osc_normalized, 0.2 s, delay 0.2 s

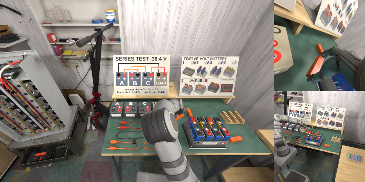R 526 -65 62, 0 1 -100, 62 -79 0, 69, tips 13 0 105, 18 81 105, 3 82 105. Base. Camera 24 169 689, 75 9 -65, 12 -99 0

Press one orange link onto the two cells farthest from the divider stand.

[-0.089, -0.125, 0.195, 0.000, 0.011, -0.248, -0.33, 0.000, 0.000, 0.000, 0.000, 0.000, 0.000, 0.000, 0.000, 0.000, 0.000, 0.000, 0.000]
